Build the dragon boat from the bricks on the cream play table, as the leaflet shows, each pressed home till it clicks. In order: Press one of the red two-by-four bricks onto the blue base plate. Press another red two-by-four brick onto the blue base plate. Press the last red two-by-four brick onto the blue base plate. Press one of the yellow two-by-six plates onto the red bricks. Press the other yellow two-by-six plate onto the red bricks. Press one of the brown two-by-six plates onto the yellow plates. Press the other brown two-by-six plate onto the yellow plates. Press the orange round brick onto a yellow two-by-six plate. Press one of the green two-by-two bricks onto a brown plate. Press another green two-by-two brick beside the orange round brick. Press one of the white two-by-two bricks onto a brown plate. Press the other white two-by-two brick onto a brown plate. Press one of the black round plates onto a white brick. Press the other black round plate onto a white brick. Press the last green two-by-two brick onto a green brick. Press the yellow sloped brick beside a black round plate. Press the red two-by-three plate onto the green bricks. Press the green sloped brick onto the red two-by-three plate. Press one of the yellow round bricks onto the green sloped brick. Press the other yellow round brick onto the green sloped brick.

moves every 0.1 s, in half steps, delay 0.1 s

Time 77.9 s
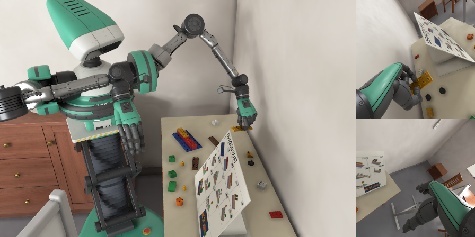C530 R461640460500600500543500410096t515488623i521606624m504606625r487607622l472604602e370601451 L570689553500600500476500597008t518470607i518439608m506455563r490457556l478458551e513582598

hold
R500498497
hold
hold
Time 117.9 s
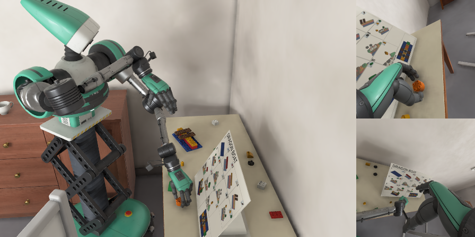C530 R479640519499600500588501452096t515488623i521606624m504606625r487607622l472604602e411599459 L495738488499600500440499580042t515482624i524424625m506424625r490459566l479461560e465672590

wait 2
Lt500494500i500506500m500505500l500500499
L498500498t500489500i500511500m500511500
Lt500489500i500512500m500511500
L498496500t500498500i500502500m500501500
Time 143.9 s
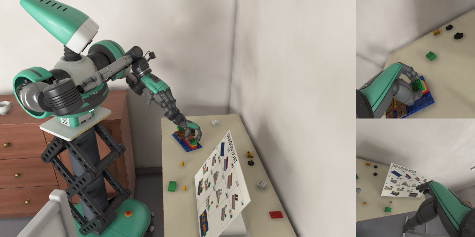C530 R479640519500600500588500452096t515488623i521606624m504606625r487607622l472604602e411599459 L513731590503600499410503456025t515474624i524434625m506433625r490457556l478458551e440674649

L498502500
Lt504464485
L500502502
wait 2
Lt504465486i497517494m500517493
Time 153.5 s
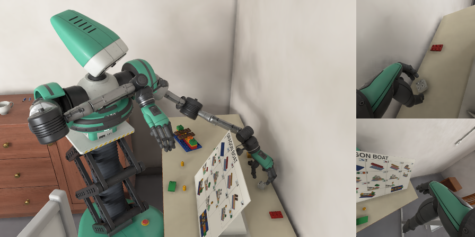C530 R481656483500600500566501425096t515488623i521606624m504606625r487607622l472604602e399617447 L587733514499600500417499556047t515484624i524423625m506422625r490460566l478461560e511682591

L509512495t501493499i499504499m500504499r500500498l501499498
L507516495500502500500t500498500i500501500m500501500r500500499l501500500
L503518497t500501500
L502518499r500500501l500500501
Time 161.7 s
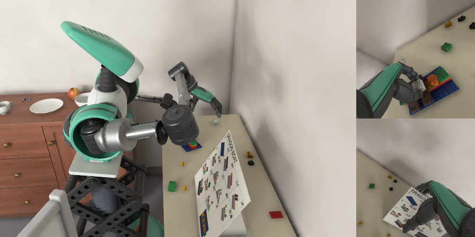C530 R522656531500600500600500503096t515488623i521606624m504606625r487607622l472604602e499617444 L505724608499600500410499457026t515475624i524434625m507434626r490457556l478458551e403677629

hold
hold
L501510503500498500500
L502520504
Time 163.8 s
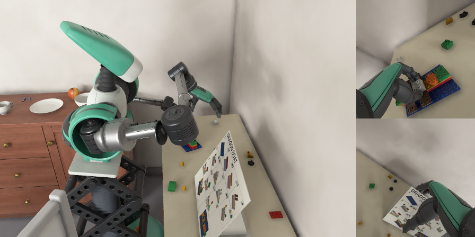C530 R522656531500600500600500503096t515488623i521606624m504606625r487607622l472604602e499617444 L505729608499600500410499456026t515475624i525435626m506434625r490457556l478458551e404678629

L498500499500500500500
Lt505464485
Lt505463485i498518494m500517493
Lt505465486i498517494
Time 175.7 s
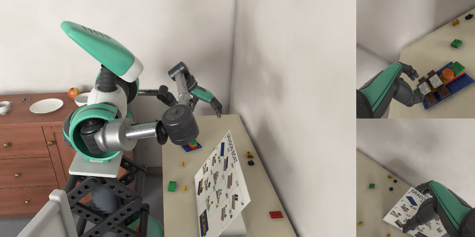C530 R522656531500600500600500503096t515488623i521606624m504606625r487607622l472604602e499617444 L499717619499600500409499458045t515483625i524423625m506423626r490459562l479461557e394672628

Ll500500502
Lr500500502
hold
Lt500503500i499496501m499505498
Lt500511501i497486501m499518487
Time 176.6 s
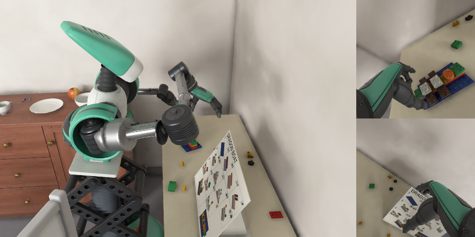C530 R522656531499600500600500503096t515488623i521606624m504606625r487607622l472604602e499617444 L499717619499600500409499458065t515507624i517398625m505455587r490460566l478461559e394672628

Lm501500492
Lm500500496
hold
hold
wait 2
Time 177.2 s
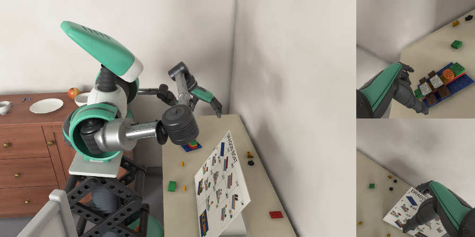C530 R522656531499600500600500503096t515488623i521606624m504606625r487607622l472604602e499617444 L499717619499600500409499458072t515512623i515394624m506457574r490460566l478461559e394672628

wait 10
L508496491500502500500t500491502i500509502
L519494479500508500500t500486502i500514502
L533498463500516500500t500485500i500516497
L543504453500522500500t500489495i500512493
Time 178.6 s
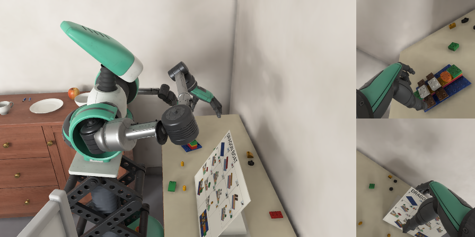C530 R522656531500600500600500503096t515488623i521606624m504606625r487607622l472604602e499617444 L502716616499600500407499462055t515501625i515406626m506457574r490460566l478461559e397672629

L553510443500530500500t500490488i500511485
L557516436498534499500t501489484i501510486
L557518436498534499500t501491487i500504492
L556518438498532499500i500503497
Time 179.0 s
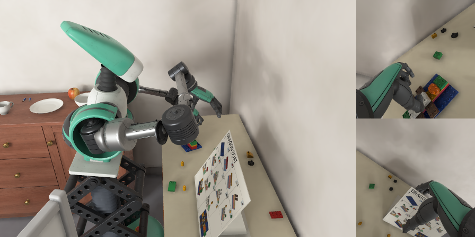C530 R522656531500600500600500503096t515488623i521606624m504606625r487607622l472604602e499617444 L514719603499600500401499484032t516486611i516423609m506457574r490460566l478461559e412668637

L557518441500532500500t500497498i500502499e576514500
L560520440498534499500t500496499i501504498m500500499e566552478
L561520434498536499500t500499500i500501500m501500500
L562520432498536499500m500500501
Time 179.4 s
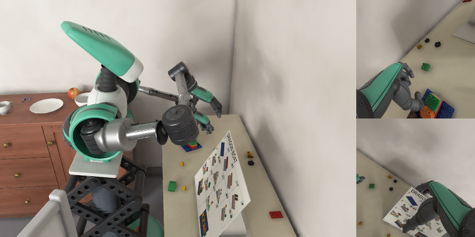C530 R522656531500600500600500503096t515488623i521606624m504606625r487607622l472604602e499617444 L527723590498600500400498510025t516481606i516426607m506457574r490460566l478461559e429671638

L562520432497536498500i500499500m500500501
L560520431498536496500
L560520431499536497500
L560520431498536499500
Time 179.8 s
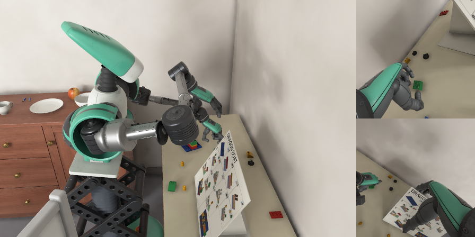C530 R522656531500600500600500503096t515488623i521606624m504606625r487607622l472604602e499617444 L540728575499600500407499536026t516482607i516425607m506457575r490460566l478461559e444682628

L562520432498534499500
L562520432498534499500
L557520433498534499500
L554520439499532497500
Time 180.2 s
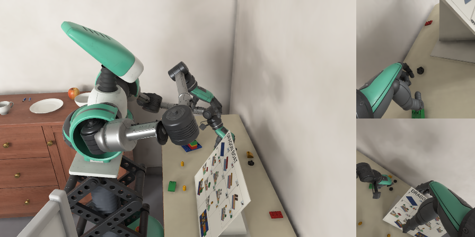C530 R522656531500600500600500503096t515488623i521606624m504606625r487607622l472604602e499617444 L554732561498600500419498559026t516482607i516425607m506457575r490460566l478461559e459687616

L546520448499526497500
L537520456498520499500
L521520471498512499500
L511518485
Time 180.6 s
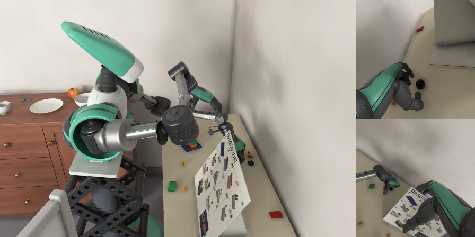C530 R522656531500600500600500503096t515488623i521606624m504606625r487607622l472604602e499617444 L563737551498600500431499573026t516482607i516425607m506457575r490460566l478461559e471686605

L502512497
hold
hold
hold
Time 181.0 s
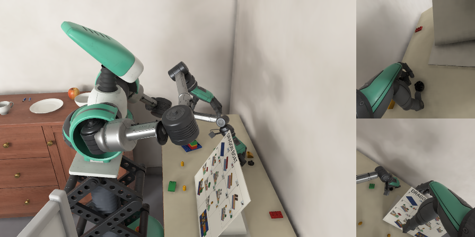C530 R522656531499600500600500503096t515488623i521606624m504606625r487607622l472604602e499617444 L564739550499600500432499573026t516482607i516425607m506457575r490460566l478461559e473687602

hold
L500508500500502500500t501495500i501505500
L502518501
L502520501i500505500
L499516502i500505501
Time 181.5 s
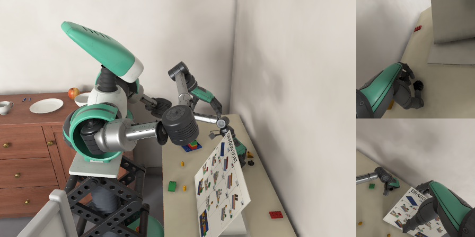C530 R522656531499600500600501503096t515488623i521606624m504606625r487607622l472604602e499617444 L564742550499600500432499574020t517478607i517429607m506457575r490460566l478461559e473687602

Li500505501
Lt500498500i501505500
Lt500497500i501506500
Li500503500
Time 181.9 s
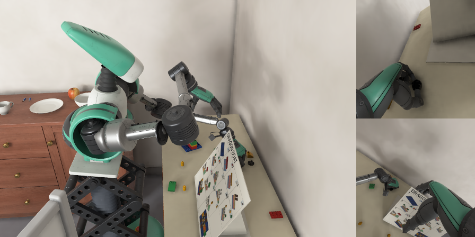C530 R522656531499600500600500503096t515488623i521606624m504606625r487607622l472604602e499617444 L564743550499600500432499574016t517476607i518434608m506457575r490460566l478461559e472688601

L500500500t500498499i500503498m500500499
Lt500495498i501505497m500500497r500499498l501500498
Lt500494497i501507496r500500497
Lm500500497l501500497
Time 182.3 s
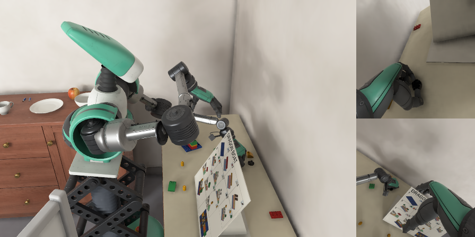C530 R522656531500600500600500503096t515488623i521606624m504606625r487607622l472604602e499617444 L564743550499600500432499574015t517475607i517434609m506456573r490459565l479461558e472688601

Lm500500497r500500497
Lm500500497r500500497l500500498
Lm500500497r500500497l500500498
hold
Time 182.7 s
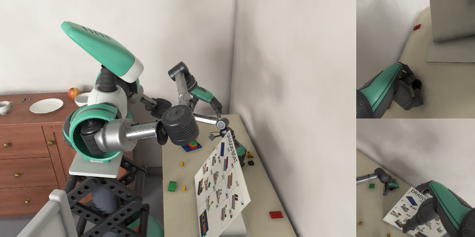C530 R522656531499600500600500503096t515488623i521606624m504606625r487607622l472604602e499617444 L564743550499600500432499574015t517475607i517434609m506456568r491460561l479460555e472688601

Lm500500497r500500497l500499498
hold
L500498500m500500497r499499498l500499498
L499484502
L498470511500498500500
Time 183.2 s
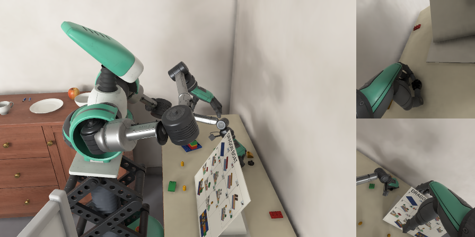C530 R522656531499600500600501503096t515488623i521606624m504606625r487607622l472604602e499617444 L564743550499600500432499574015t517475607i517434609m506456565r490459558l479459552e472688601

L492464537500488500500m500499498r500499499l500499499
L486464561500476500500
L481470581500470500500
L477476593500466500500r500498499
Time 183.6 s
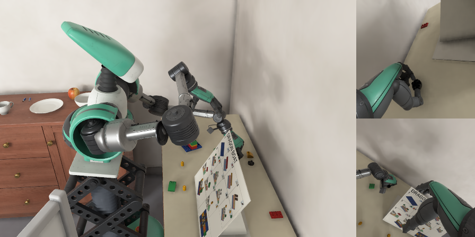C530 R522656531499600500600501503096t515488623i521606624m504606625r487607622l472604602e499617444 L562735560499600500424500565015t517475607i517434609m506455563r490458557l478458551e469687608

L476480597500464500500
L476482597500464500500
L470484596502464501500
L462484594502464501500
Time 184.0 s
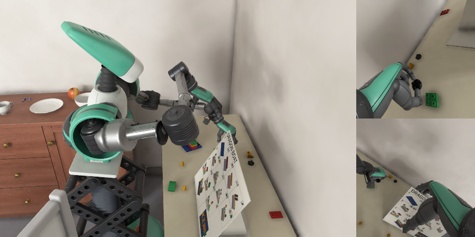C530 R522656531499600500600501503096t515488623i521606624m504606625r487607622l472604602e499617444 L556731581500600500409500542015t517475607i517434609m506455563r490457556l478458551e457685620

L452484588500464500500
L441484582499464502500
L432484574501464503500
L425484563502466501500
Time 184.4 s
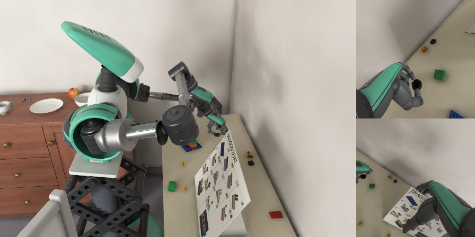C530 R522656531499600500600501503096t515488623i521606624m504606625r487607622l472604602e499617444 L545728601499600499401499515015t517475607i517434609m506455563r490457556l478458551e443679631

L425486547500470500500
L429488535499472502500e451414541
L434490527501474503500e462410534
L440490516501478503500e455456514
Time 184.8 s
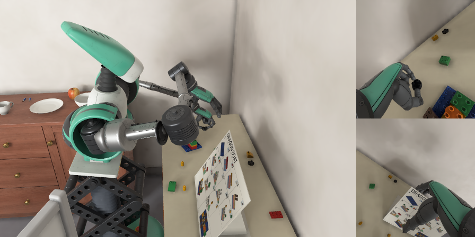C530 R522656531499600500600501503096t515488623i521606624m504606625r487607622l472604602e499617444 L529725611500600500400500491015t517475607i517434609m506455563r490457556l478458551e428663641

L442492513499480502500e436518491
L441494519499478502500e425546478
L430492525502474501500
L420494528502470501500
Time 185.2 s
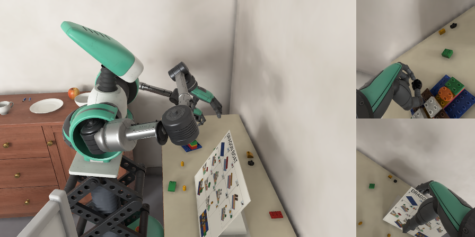C530 R522656531499600500600501503096t515488623i521606624m504606625r487607622l472604602e499617444 L514722615500600499404500472015t517475607i517434609m506455563r490457556l478458551e410665638

L421498526501472503500
L431504523501478503500
L457514515501486503500
L480522507
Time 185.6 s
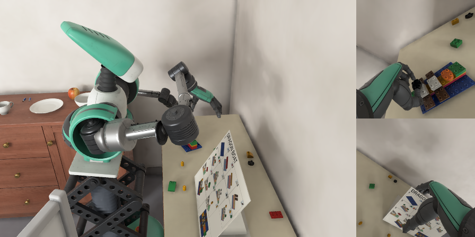C530 R522656531499600500600500503096t515488623i521606624m504606625r487607622l472604602e499617444 L500723619500600499410500457015t517475607i517434609m506455563r490457556l478458551e395670630

L494516503e497496501
hold
L500500500
L500500500
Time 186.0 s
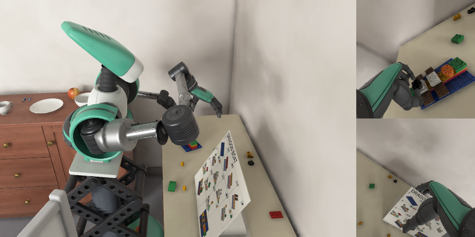C530 R522656531499600500600501503096t515488623i521606624m504606625r487607622l472604602e499617444 L499725619499600500410499456015t517475607i517434609m506455563r490457556l478458551e394669630

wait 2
L499510502496500500500
L500518504494500499500
L499516502
L500510500
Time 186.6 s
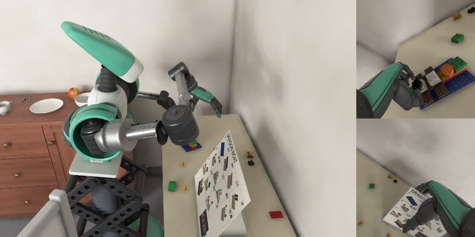C530 R522656531499600500600500503096t515488623i521606624m504606625r487607622l472604602e499617444 L499727620499600497410498456015t517475607i517434609m506455563r490457556l478458551e394670629

L500506500
hold
hold
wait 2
L500508500
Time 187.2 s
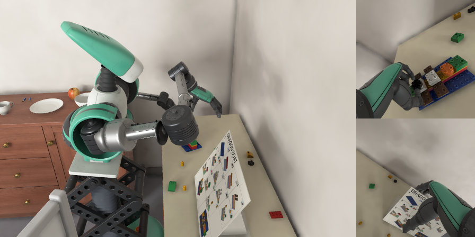C530 R522656531500600500600500503096t515488623i521606624m504606625r487607622l472604602e499617444 L499728620500600497410498457015t517475607i517434608m506455563r490457556l478458551e394670629

L500514500
L500518500
L500522500
hold
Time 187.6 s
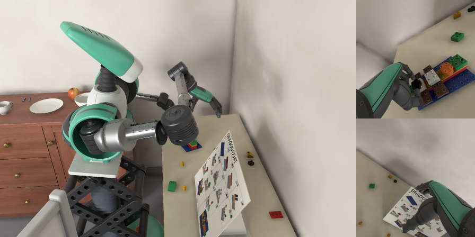C530 R521656531500600500600500503096t515488623i521606624m504606625r487607622l472604602e499617444 L499730620500600497410499457016t517475607i517433607m506455563r490457556l478458551e394671629

hold
L499510502
L499504502
L499500502
L500498500
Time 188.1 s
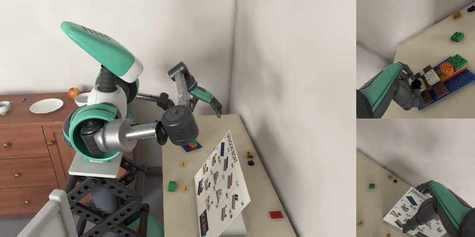C530 R522656531499600500600501503096t515488623i521606624m504606625r487607622l472604602e499617444 L499730620500600497410499457016t517475607i517434607m506455563r490457556l478458551e394671629

hold
L500498500
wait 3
Lt500497499i501504499
L498496499t501500500i500501500
Lt500501500i500499500
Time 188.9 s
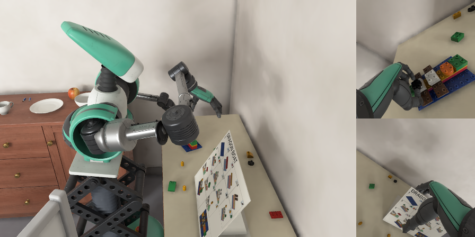C530 R522656531500600500600500503096t515488623i521606624m504606625r487607622l472604602e499617444 L499729620499600497410498457016t517475608i517434608m506455563r490457556l478458551e394671629

L500498500t500502500i500498500
Lt499503500i499497500
L500498500t499504500i499494500m500501505r500502504l501502502
L500492500t499502499m500502507r500501503l500501503
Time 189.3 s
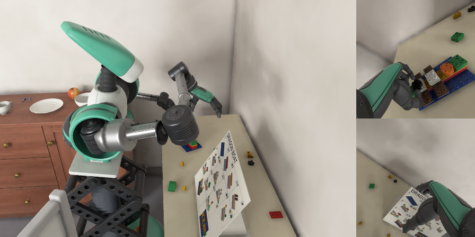C530 R522656531500600500600500503096t515488623i521606624m504606625r487607622l472604602e499617444 L499729620499600497410498456019t517478608i517431608m506455563r490457556l478458551e394671629

L500486500m500501509r500502506l500502506
L498480499m500500506r500500504
L498478499m500499504r500500504l500500503
L500484500r500500502l501500502
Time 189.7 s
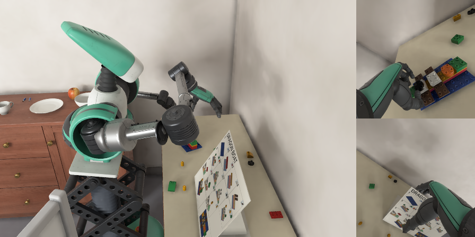C530 R522656531499600500600501503096t515488623i521606624m504606625r487607622l472604602e499617444 L499726620499600497410498457022t516479607i516427608m506457572r490459562l478461557e394670629

L502490501r500500502
Lm500500501
Lr500501502l500500501
hold
hold
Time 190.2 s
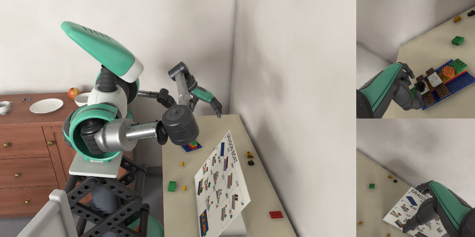C530 R522656531499600500600501503096t515488623i521606624m504606625r487607622l472604602e499617444 L499724620499600497410498456022t516479607i516427608m506456574r490459565l479461559e394670629

L514500496t501494500i501506500
L532502493500502500500t501488500i501512500e538496522
L553506489500506500500t500498499i500502499e562490533
L568508486500508500500t500497499i500502498m500500497r500500498l500500498
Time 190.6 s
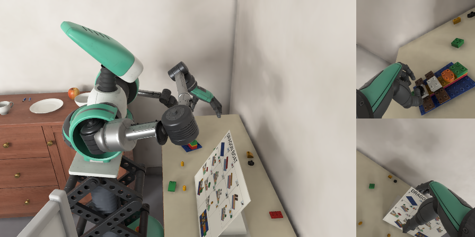C530 R522656531500600500600500503096t515488623i521606624m504606625r487607622l472604602e499617444 L504724619499600497409498458011t517472607i517435608m506456574r490460566l479461559e398670631

L583508483500512500500t500502500i500504500m499500500r499500500l501500500
L591508483500512500500t500499500i500504500m500500501r500500501l500500501
L590506487501512498500t500497500i500504500r500500501
L588506488501510498500i500502500e572544484
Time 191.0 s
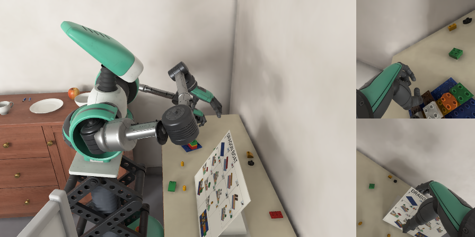C530 R522656531500600500600500503096t515488623i521606624m504606625r487607622l472604602e499617444 L522727615498600497406497465010t517472606i518437608m506457574r490460566l479461560e418666640

L589506482501512498500t500496500e567578460
L593508471499514497500t501500500i500502500l501500499
L594510462499514497500i500501500l501500500
L591510453501514498500t500501500
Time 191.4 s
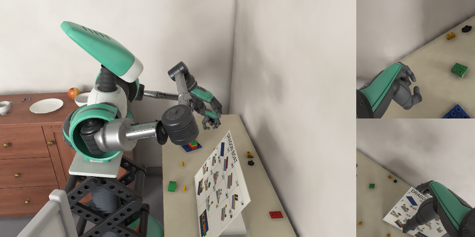C530 R522656531500600500600500503096t515488623i521606624m504606625r487607622l472604602e499617444 L542728611498600498403498474006t518469606i518439608m506457574r490460566l479461559e435677634

L584510442501514498500t500497499i500503499m500500499r500500499l500500499
L578510432501514498500t500498500i500499500m499500500r499500500l500501500
L571510425499514497500i500499500m499500500r500500501l500501500
L563510419499514497500m500500501r500500501l500500501
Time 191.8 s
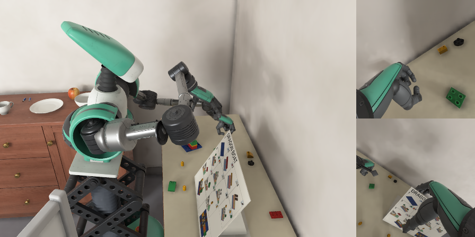C530 R522656531500600500600500503096t515488623i521606624m504606625r487607622l472604602e499617444 L560731599498600499401498485004t518467606i518440608m506457574r490460566l479461559e453685622

L554510411501514498500
L548510405501514498500
L543510405501514498500
L542508407501514498500
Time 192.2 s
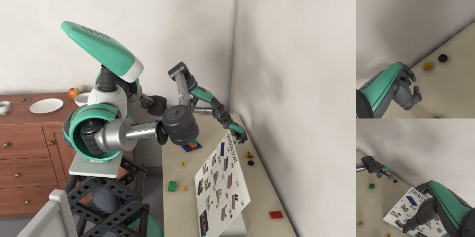C530 R522656531500600500600500503096t515488623i521606624m504606625r487607622l472604602e499617444 L572733580498600499400498495005t518467606i518439608m506457575r490460567l479461560e466687609

L540508410499512497500
L537510415499512497500
L532512428501510498500
L526512443501508498500
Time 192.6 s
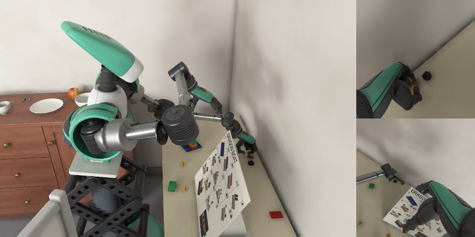C530 R522656531500600500600500503096t515488623i521606624m504606625r487607622l472604602e499617444 L581735561498600500400498505005t518467606i518439608m506457575r490460567l479461560e477686596

L515514462
L508516482
L503512495
hold
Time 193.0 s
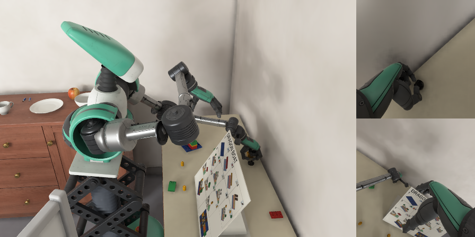C530 R522656531500600500600500503096t515488623i521606624m504606625r487607622l472604602e499617444 L584739554499600500400499507005t518467606i518439608m506457575r490460567l479461560e481685588

L498502499
hold
hold
hold
L505506503500502500500
